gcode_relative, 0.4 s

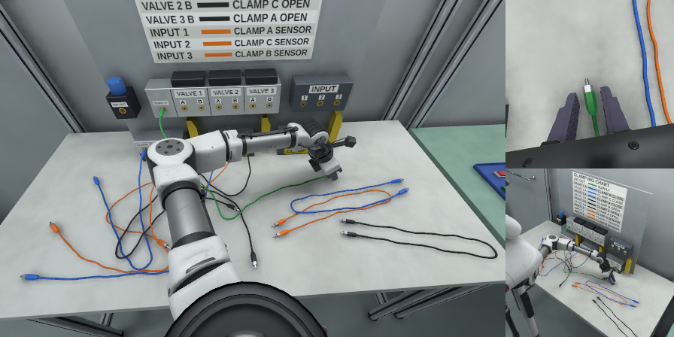R 733 -307 16, 11 -49 -87, -97 -23 0, 28. Base. Head -4 48. Camera 249 -5 599, 67 -5 -74, -7 -100 0

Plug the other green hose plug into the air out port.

G91 G1 X0.0 Y0.0 Z0.0 A0.0 B0.0 C0.0 S0.5
